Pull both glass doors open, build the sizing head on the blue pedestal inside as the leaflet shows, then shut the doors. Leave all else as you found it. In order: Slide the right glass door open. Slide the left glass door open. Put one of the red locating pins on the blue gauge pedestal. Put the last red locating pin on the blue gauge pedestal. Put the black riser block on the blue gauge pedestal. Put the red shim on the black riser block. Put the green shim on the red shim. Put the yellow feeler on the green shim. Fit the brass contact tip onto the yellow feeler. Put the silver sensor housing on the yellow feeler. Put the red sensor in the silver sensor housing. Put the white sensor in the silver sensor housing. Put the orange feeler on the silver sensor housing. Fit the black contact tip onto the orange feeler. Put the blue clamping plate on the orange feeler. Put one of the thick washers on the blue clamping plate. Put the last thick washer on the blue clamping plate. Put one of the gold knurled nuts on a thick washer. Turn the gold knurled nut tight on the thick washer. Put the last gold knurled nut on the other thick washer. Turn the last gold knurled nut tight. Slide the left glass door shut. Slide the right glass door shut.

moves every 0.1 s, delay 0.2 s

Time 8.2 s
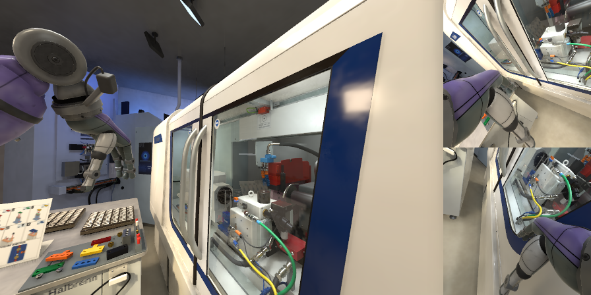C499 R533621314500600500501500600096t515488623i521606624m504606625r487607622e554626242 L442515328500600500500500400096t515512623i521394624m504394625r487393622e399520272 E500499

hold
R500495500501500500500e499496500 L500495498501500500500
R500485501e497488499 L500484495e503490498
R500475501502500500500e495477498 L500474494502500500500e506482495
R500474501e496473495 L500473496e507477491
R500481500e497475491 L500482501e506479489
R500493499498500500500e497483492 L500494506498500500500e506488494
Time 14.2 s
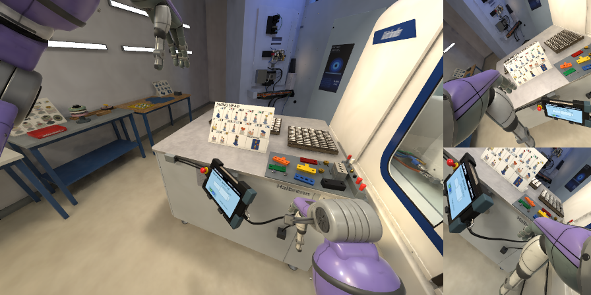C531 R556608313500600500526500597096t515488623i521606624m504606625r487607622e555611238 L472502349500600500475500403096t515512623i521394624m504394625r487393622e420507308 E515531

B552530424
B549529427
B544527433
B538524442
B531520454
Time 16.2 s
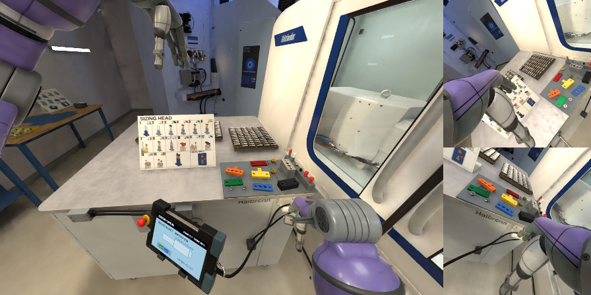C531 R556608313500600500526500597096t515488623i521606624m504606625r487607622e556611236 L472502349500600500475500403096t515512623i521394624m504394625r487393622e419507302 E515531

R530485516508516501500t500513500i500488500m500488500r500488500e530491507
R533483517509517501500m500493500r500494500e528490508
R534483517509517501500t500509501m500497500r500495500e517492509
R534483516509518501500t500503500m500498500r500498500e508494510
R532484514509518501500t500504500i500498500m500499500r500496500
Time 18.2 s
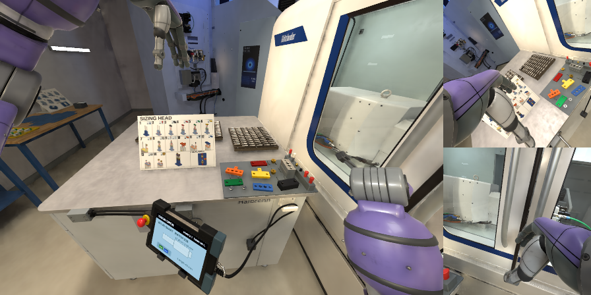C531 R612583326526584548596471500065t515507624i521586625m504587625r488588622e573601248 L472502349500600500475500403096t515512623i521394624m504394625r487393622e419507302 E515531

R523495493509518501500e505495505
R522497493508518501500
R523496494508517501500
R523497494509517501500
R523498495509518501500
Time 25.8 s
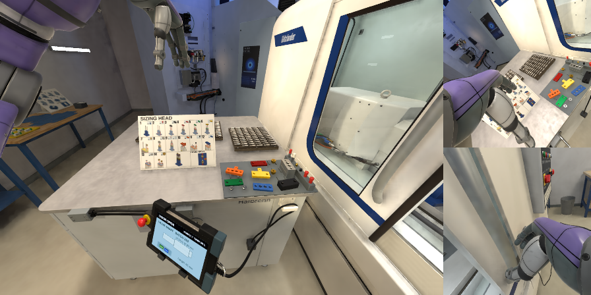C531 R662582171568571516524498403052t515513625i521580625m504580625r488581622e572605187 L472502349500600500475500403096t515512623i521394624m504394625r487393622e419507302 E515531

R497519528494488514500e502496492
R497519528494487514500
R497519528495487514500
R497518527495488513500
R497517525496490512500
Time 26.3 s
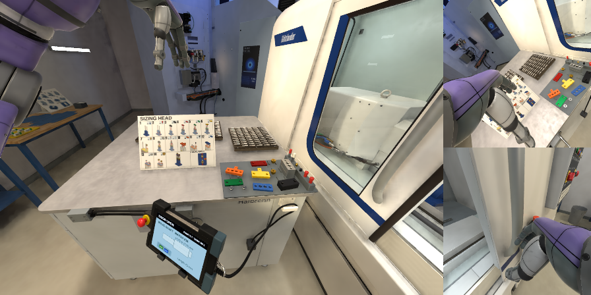C531 R659591184547586520544496410052t515513625i521580625m504580625r488581622e572604184 L472502349500600500475500403096t515512623i521394624m504394625r487393622e419507302 E515531

R498513520497492510500
R498510516497493508500
R499506509
hold
hold
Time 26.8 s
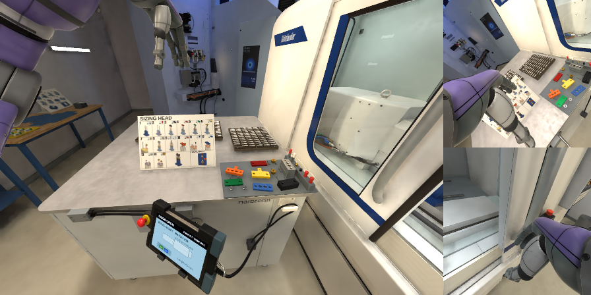C531 R657599195528594519558499418052t515513625i521580625m504580625r488581622e576603184 L472502349500600500475500403096t515512623i521394624m504394625r487393622e419507302 E515531

hold
R500501501500499501500
R502506504498497502500
R504516509495492503500
R505530516492487505500
R503544523489482507500
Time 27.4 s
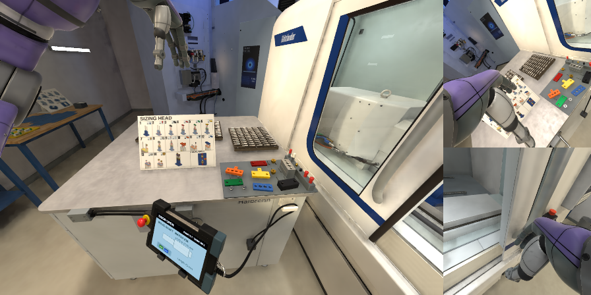C531 R658602197525595518562499421052t515513625i521580625m504580625r488581622e575603184 L472502349500600500475500403096t515512623i521394624m504394625r487393622e419507302 E515531

R500556528487478509500
R493570531485473512500
R483581532484469513500
R471592532483465515500
R457596528484463515500
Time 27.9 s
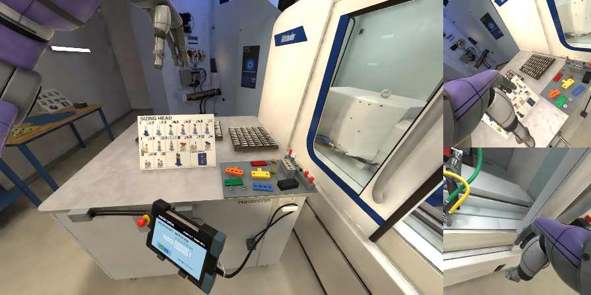C531 R655633210503600499589497454052t515513625i521580625m504580625r488581622e570604182 L472502349500600500475500403096t515512623i521394624m504394625r487393622e419507302 E515531

R444597522485462516500e480500490
R432595515487462516500e480499488
R425587507489464516500e481499490
R423575500491468515500e481499491
R425562496494471514500
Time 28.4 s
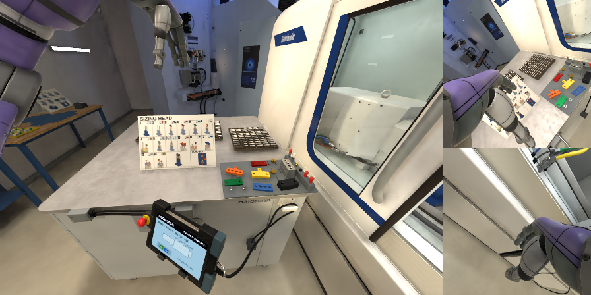C531 R626680219486594468597519515052t515513625i521580625m504580625r488581622e560604178 L472502349500600500475500403096t515512623i521394624m504394625r487393622e419507302 E515531

R436547492496476511500
R447535491497481509500
R464522494498487507500
R482511497500494504500
hold
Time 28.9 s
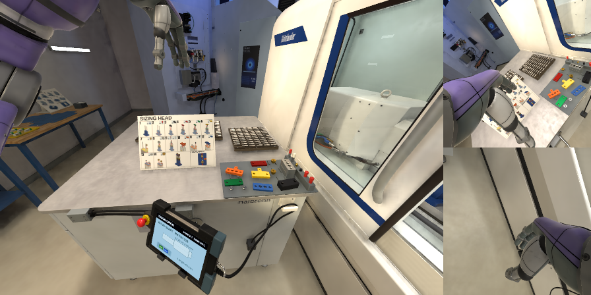C531 R596703215485588454579539548052t515513625i521580625m504580625r488581622e553604175 L472502349500600500475500403096t515512623i521394624m504394625r487393622e419507302 E515531

hold
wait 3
R500500500
L502500500500500499500
L504500499500500497500
L506500499500501496500e497499498
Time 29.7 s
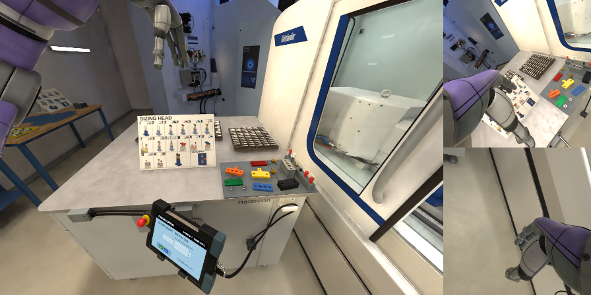C531 R594704215484588455578539549052t515513625i521580625m504580625r488581622e553604175 L472502349501600500475500403096t515512623i521394624m504394625r487393622e419507302 E515531

L507500498500501495500e496498497
L509499498499501493500e496499497
L512499497499501491500e495500497
L514500496498502490500e493500496
L516499494498502488500e492500495
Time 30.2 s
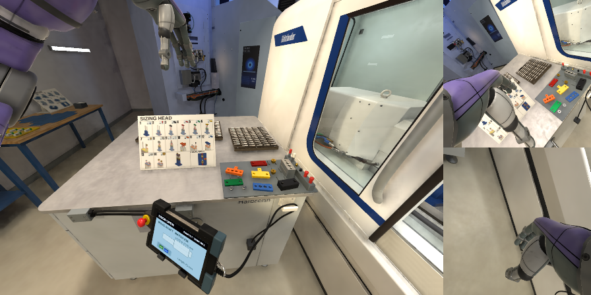C531 R594704215484588455578539549052t515513625i521580625m504580625r488581622e553604175 L477502348511599499473502404096t515512623i521394624m504394625r487393622e417507301 E515531

L517498492497501486500e492500495
L519496490496501484500e491500494
L520497490494501482500e490503495
L520494488492501481500e490501494
L521493486490501479500e489501493
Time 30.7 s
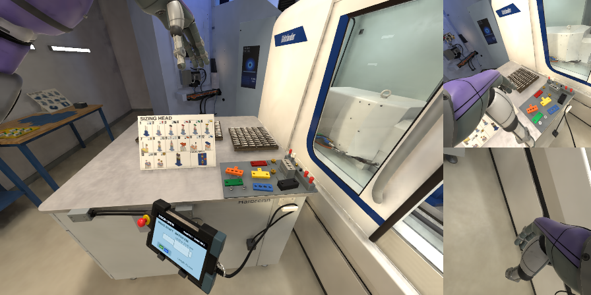C531 R594704215484588455578539549052t515513625i521580625m504580625r488581622e553604175 L487500344535593492472503404096t515512623i521394624m504394625r487393622e413507298 E515531

L521490484489501477500e488502492
L520487482486500475500e487502491
L519485482483499474500e487501490
L517482483480498472500e486503490
L514477482478498470500e486503489
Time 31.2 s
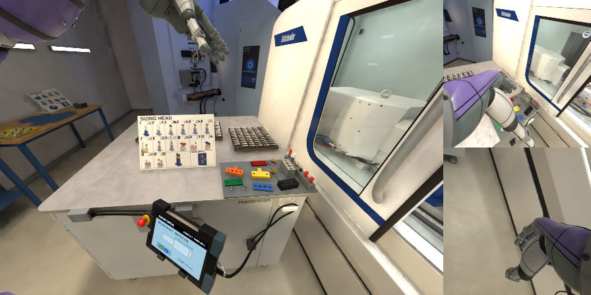C531 R594704215484588455578539549052t515513625i521580625m504580625r488581622e553604175 L499494335569568474471493405096t515512623i521394624m504394625r487393622e407507294 E515531

L510474485474497469500e485506489
L505469488471497468500e485505488
L500469495467496466500e486506489
L492466501465495465500e484508487
L484465507462495464500e485508487
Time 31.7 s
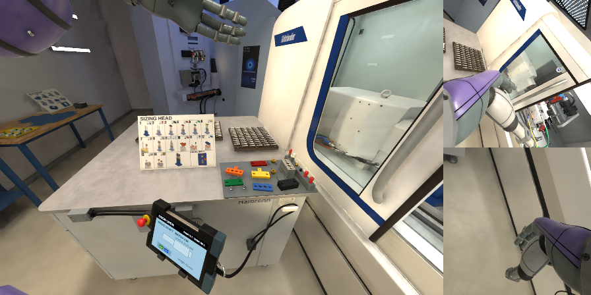C531 R594704215484588455578540549052t515513625i521580625m504580625r488581622e553604174 L504477327592505461465467413096t515512623i521394624m504394625r487393622e400510288 E515531

L477470516459495463500e485508486
L471474523458494462500e485510486
L465478527458493461500e487509487
L462486531459493462500e487508486
L457495534459492462500
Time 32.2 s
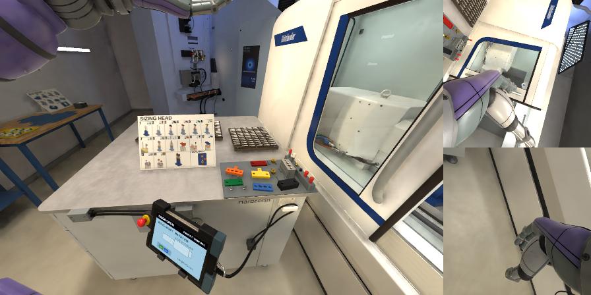C531 R594704215484588455578539549052t515513625i521580625m504580625r488581622e553604175 L491459337570429496441444442096t515512623i521394624m504394625r487393622e392514281 E515531

L453507537458491462500
L448524540455489460500
L447539537455488461500
L446553533454486461500
L448550523459485464500
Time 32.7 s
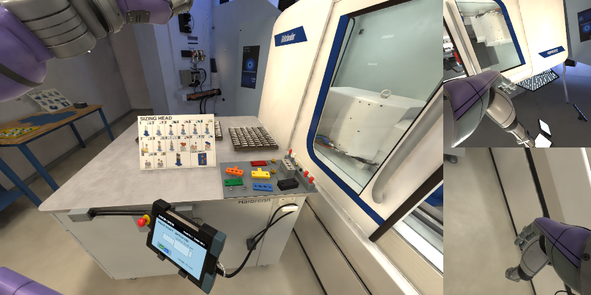C531 R594704215484588455578539549052t515513625i521580625m504580625r488581622e553604175 L464466359508425565413463468096t515512623i521394624m504394625r487393622e387518274 E515531

L455527509470487471500e496510493
L461505499480490478500e497509495
L466496495485493484500e497508497
Re500500499 L468497492485495486500e497509497
Re500500501 L471499488485497487500e497509496
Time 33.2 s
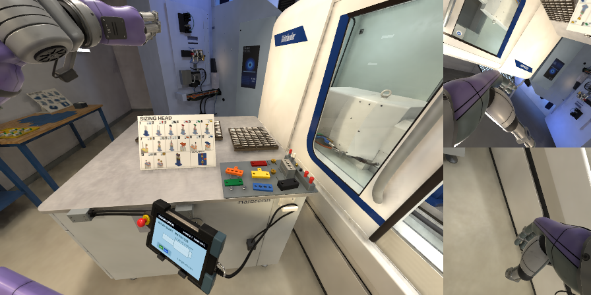C531 R594704214484588455578539549052t515513625i521580625m504580625r488581622e553603174 L439480364466472590408489462096t515512623i521394624m504394625r487393622e384523270 E515531

L472501484485499488500e496507493
L476503481485500489500e496505491
L479504477485502490500e496506492
L483502472486504492500e496504491
L485503469486506493500e495503489
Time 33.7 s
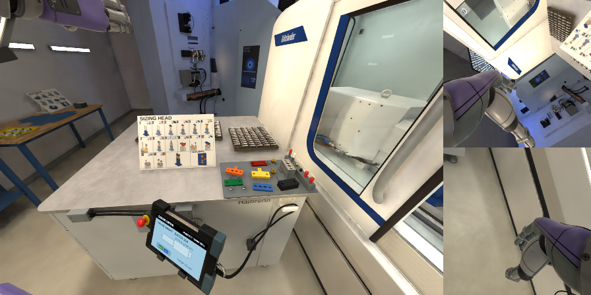C531 R594704214484588455578539549052t515513625i521580625m504580625r488581622e553603174 L426482355463504593407498463096t515512623i521394624m504394625r487393622e382527266 E515531

L489501466487508495500e497503491
L493502463487510497500
L495501458488512498500
L497498454491513499500e496500489
L498498452492514501500e496500488
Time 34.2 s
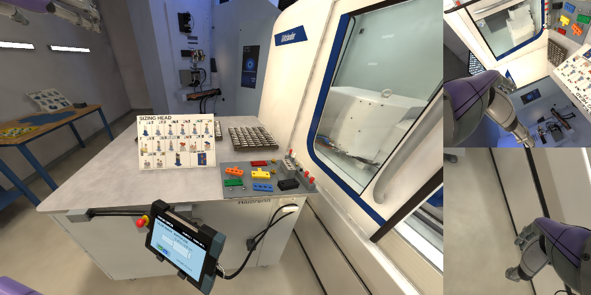C531 R594703214484588455578539549052t515513625i521580625m504580625r488581622e553603173 L422484336478527594402498478096t515512623i521394624m504394625r487393622e379529261 E515531

L500497450493515503500e498498493
L502499449494516505500e499499498
L503499448494516504500e500498500
L503503460487506495500e500497500
L504510488478490484500e495489470
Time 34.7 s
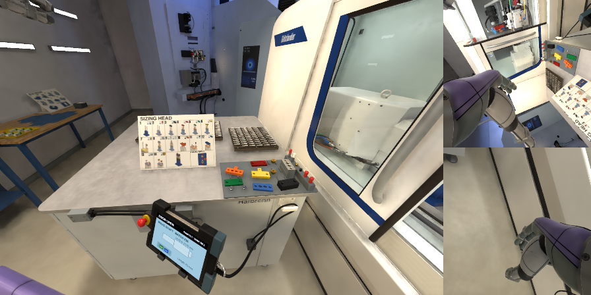C531 R594704215484588455578539549052t515513625i521580625m504580625r488581622e553604175 L423484311502537593400492505096t515512623i521394624m504394625r487393622e379530259 E515531

L504515512474479476500e494487464
L505518522469471471500
L507518525465464465500
L510520528462460462500
L512520530464459461500
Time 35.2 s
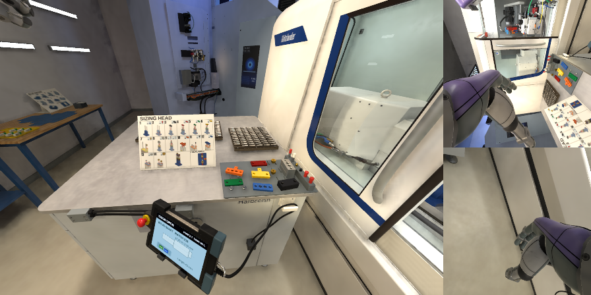C531 R594704215484588455578539549052t515513625i521580625m504580625r488581622e553604175 L422491310502561580402518489096t515512623i521394624m504394625r487393622e377531252 E515531

L511520529469462463500
L505517522480472472500
L499514517486478477500
L498515516487479477500
L499514516488479478500e502491486
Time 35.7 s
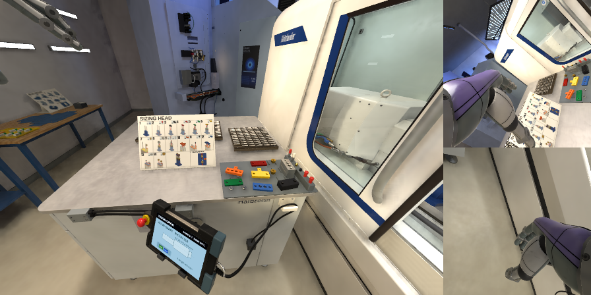C531 R594704215484588455578539549052t515513625i521580625m504580625r488581622e553604175 L425501320509589546445543428096t515512623i521394624m504394625r487393622e377522241 E515531

L499513515490480479500e502490486
L499513513491481481500e502491487
L497511512492482481500e502491489
L497513513492483482500e503491492
L496510511493484483500e503492492
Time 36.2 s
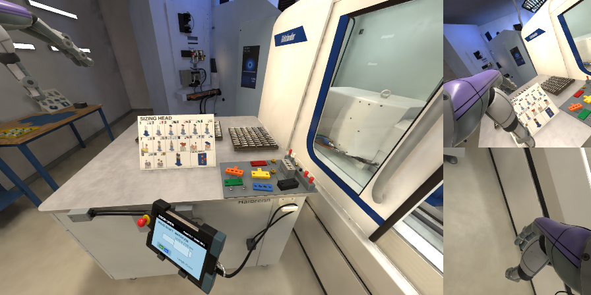C531 R594704215484588455578539549052t515513625i521580625m504580625r488581622e553604175 L425508327528589535489539409096t515512623i521394624m504394625r487393622e378517235 E515531

L496511510494485484500e503492492
L496509509495486485500e503492492
L496508508496487486500
L497509507496488487500
L496508506497489488500
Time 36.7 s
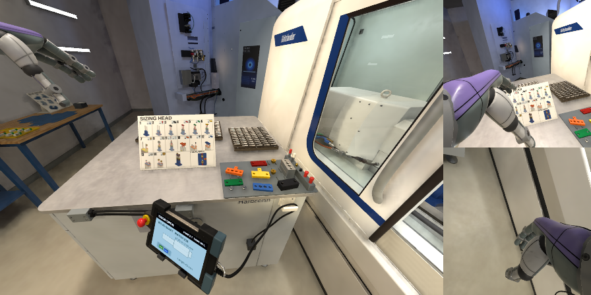C531 R594704215484588455578539549052t515513625i521580625m504580625r488581622e553604175 L424512332544583535524527407096t515512623i521394624m504394625r487393622e380513231 E515531

L496507506497490489500
L496506505497491491500e503492496
L497506504498492492500e503491495
L497505504498493492500e503494496
L497505503498494493500e502496497
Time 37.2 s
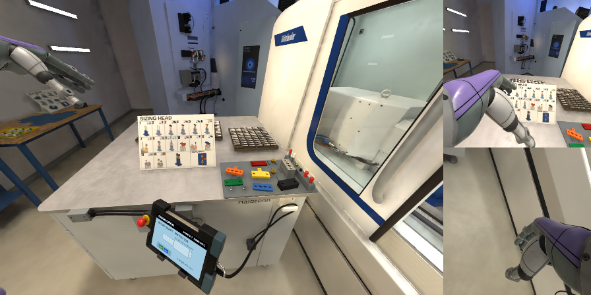C531 R594704215484588455578539549052t515513625i521580625m504580625r488581622e553604175 L422516335552576540544516412096t515512623i521394624m504394625r487393622e381510229 E515531

L497505503498494494500
L498501501500495495500
L499503502499497496500
L499502501499498498500
L499501501
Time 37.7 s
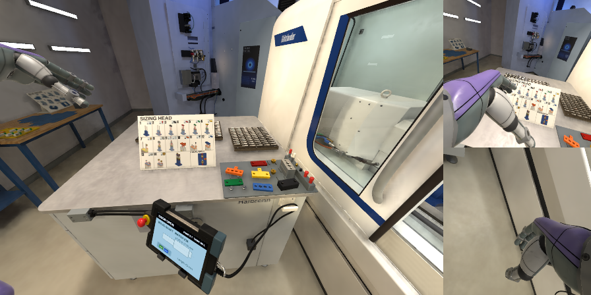C531 R594704215484588455578539549052t515513625i521580625m504580625r488581622e553604175 L421517337556571543553509416096t515512623i521394624m504394625r487393622e381508228 E515531

L500500500500499499500
L500500500
hold
hold
B500499499
B503496493
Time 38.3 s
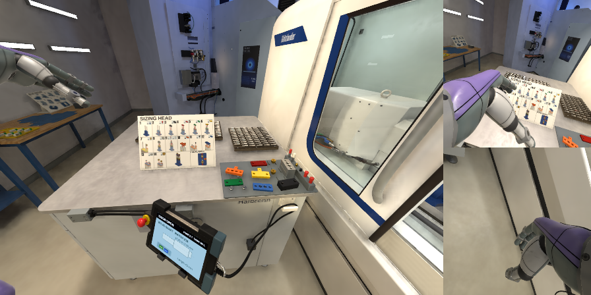C531 R594704215484588455578539549052t515513625i521580625m504580625r488581622e553604175 L421518337557570543554508416096t515512623i521394624m504394625r487393622e382508228 E515531

B507490482
B512483470
B515477459
B518472451
B521467443
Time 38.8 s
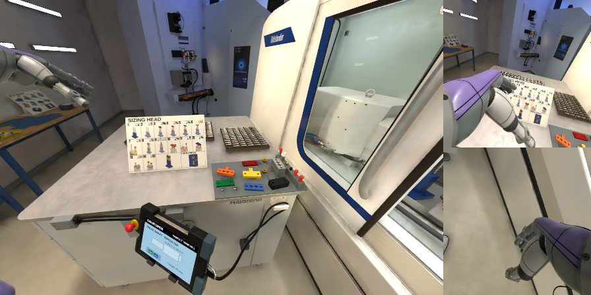C531 R594704215484588455578539549052t515513625i521580625m504580625r488581622e553604175 L421518337557570543554508416096t515512623i521394624m504394625r487393622e382508228 E515531

B523463437
B525461433
B524461433
B523463436
B522464438
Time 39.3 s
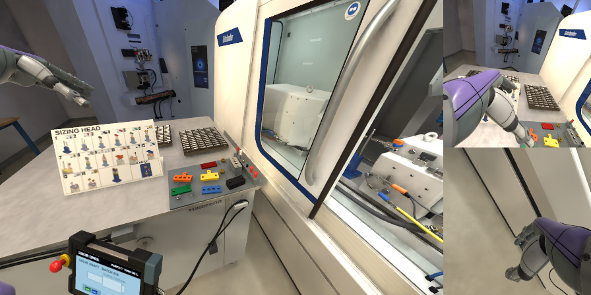C531 R594704215484588455578539549052t515513625i521580625m504580625r488581622e553604174 L421518337556571543554508416096t515512623i521394624m504394625r487393622e381508227 E515531

B521467443
R500500500 B518472451
B515478460
B512483469
B507490481
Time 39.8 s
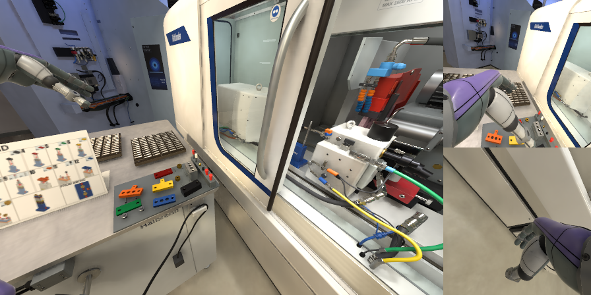C531 R594704215484588455577540549052t515513625i521580625m504580625r488581622e553604174 L421518337556571543554508416096t515512623i521394624m504394625r487393622e381508227 E515531

B504496490
B507502491
B517506481
B530510467
B542513453
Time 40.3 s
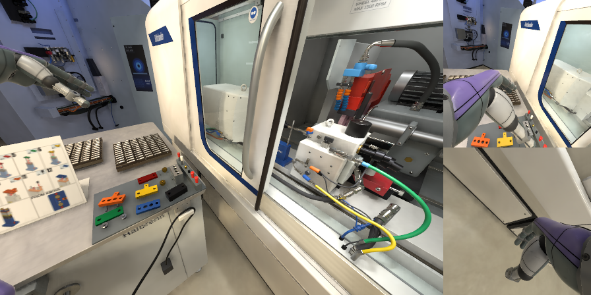C531 R594704216484588455578539550052t515513625i521580625m504580625r488581622e553604176 L421517337556570544554508417096t515512623i521394624m504394625r487393622e382508229 E515531

B552515442
B558516434
B563518428
B565518426
B566518426
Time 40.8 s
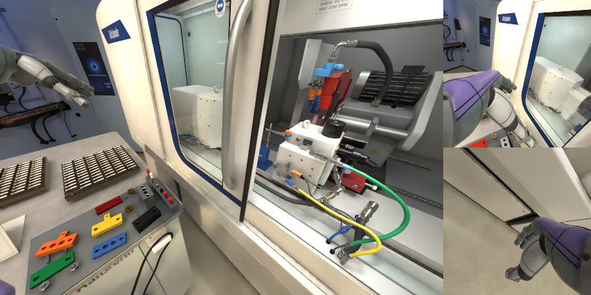C531 R594704215484588455578539549052t515513625i521580625m504580625r488581622e553604175 L421518337557570543554508416096t515512623i521394624m504394625r487393622e382508228 E515531

B563517429
B557516435
B551515441
B542513452
B530510466
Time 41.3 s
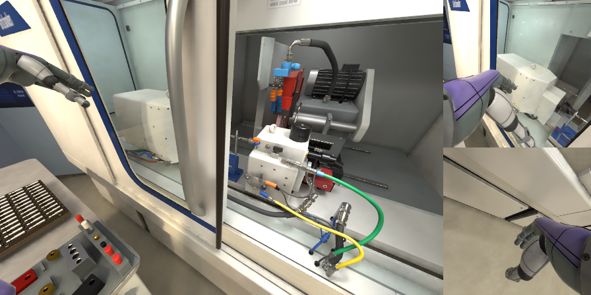C531 R594704215484588455578539549052t515513625i521580625m504580625r488581622e553604174 L421518337556570543554507416096t515512623i521394624m504394625r487393622e382508227 E515531

B518506479
hold
hold
hold
hold
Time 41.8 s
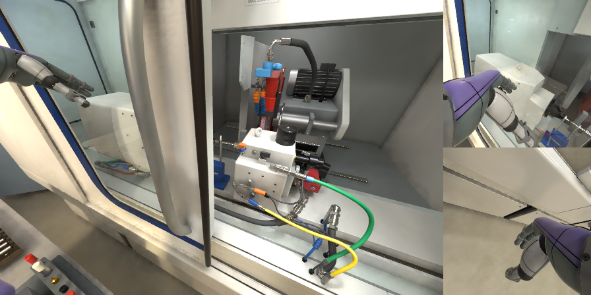C531 R594704215484588455578539549052t515513625i521580625m504580625r488581622e553604174 L421518337557570543554508416096t515512623i521394624m504394625r487393622e382508227 E515531

hold
hold
hold
hold
hold
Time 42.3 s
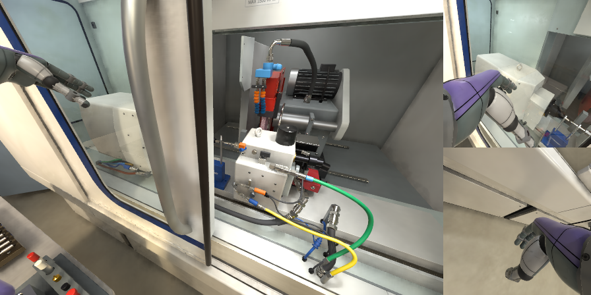C531 R594704215484588455578539549052t515513625i521580625m504580625r488581622e553604175 L421518337557570543554508416096t515512623i521394624m504394625r487393622e382508227 E515531

hold
B500501500
B497506500
B494514501
B490522502
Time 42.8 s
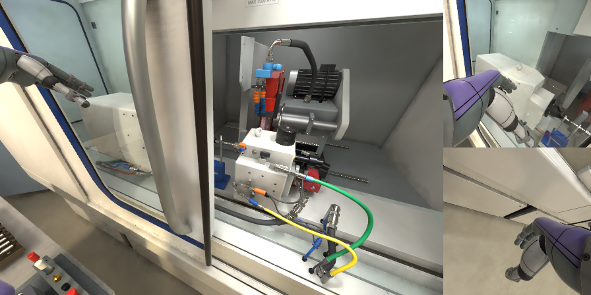C531 R593704215484588455577540549052t515513625i521580625m504580625r488581622e552604174 L421518337556570543554508416096t515512623i521394624m504394625r487393622e381508227 E515531

B488528502
B486531502
B486531502
B488528502
B491522501
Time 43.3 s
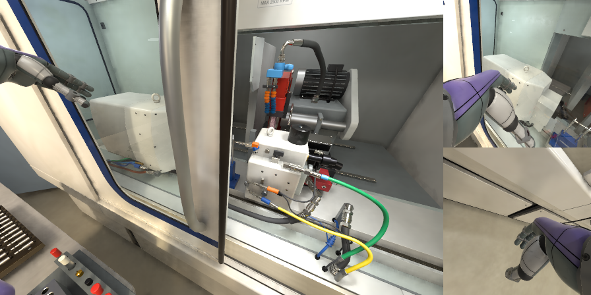C531 R594704215484588455578539549052t515513625i521580625m504580625r488581622e553604175 L421518337557570543554508416096t515512623i521394624m504394625r487393622e382508227 E515531

B494513501
hold
hold
hold
hold
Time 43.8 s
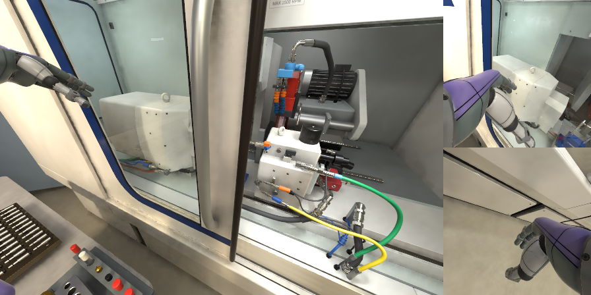C531 R594704215484588455578539549052t515513625i521580625m504580625r488581622e553604175 L421518337557570543554508416096t515512623i521394624m504394625r487393622e382508228 E515531

hold
hold
hold
hold
hold
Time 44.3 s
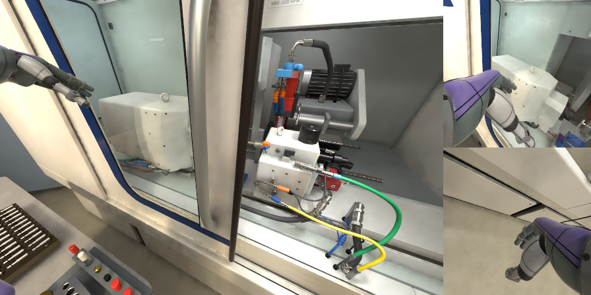C531 R594704215484588455578539549052t515513625i521580625m504580625r488581622e553604175 L421518337557570543554508416096t515512623i521394624m504394625r487393622e382508228 E515531

hold
L511491495500500499500t500496501i500504501m500504500r500505500
L525481490500500498500t500490501i500510501m500510500r500510500
L537472485500500497500t500489501i500512501m500512500r500512500
L543469483501500497500t500487500i500512500m500512500r500512500
